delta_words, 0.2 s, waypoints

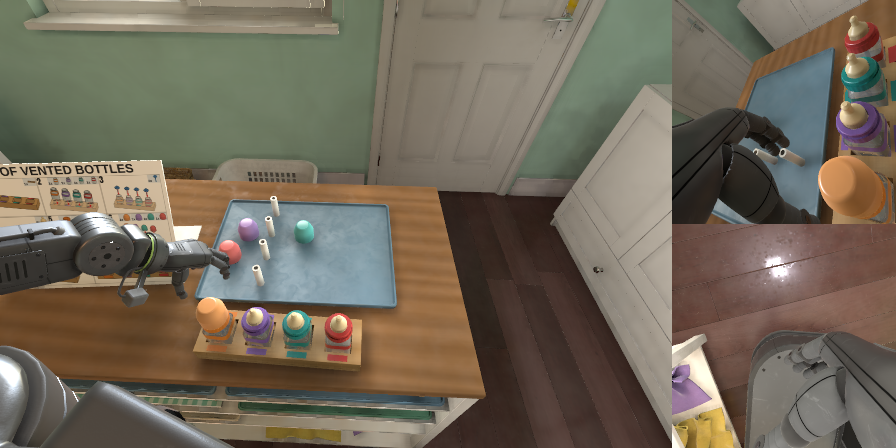R 274 963 -48, -46 56 69, 22 83 -52, 81, tips 13 -10 103, 18 89 104, 3 90 105, -11 90 102, -24 88 86. L -244 530 330, -3 100 0, -79 -2 -61, 66, tips 12 1 104, 20 -77 105, 5 -77 105, -8 -35 50, -19 -35 45. Base. Head 22 48. Camera 1468, 0 74 67, 100 0 0

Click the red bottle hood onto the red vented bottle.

R away 1 tipaway 0t500500500i500500500 L left 22 down 26 away 118 ccw 23 tipright 1 open 1t500499500i500499500m500499500r500500504l501502505 B500500500 E501500
